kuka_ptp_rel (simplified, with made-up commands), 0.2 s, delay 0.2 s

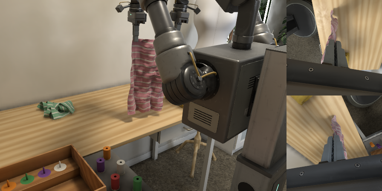R joints 148 16 -112 99 -71 53 105, 451 -116 1206, 3 8 -100, -93 38 1, 2. L joints 145 -2 -127 74 -74 63 45, 523 79 1203, 0 0 -100, 94 -35 0, 3. Torso joints 666. Base. Camera -348 790 1392, 69 -61 -39, -65 -76 4

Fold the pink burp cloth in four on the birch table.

R: PTP_REL {A1 1.39, A2 -0.01, A3 0.25, A4 0.30, A5 -0.39, A6 1.70, A7 -0.46}
R: GRIP(0.0)
L: PTP_REL {A1 1.36, A2 1.05, A3 1.64, A4 2.52, A5 -1.29, A6 0.29, A7 1.64}
L: GRIP(5.2)
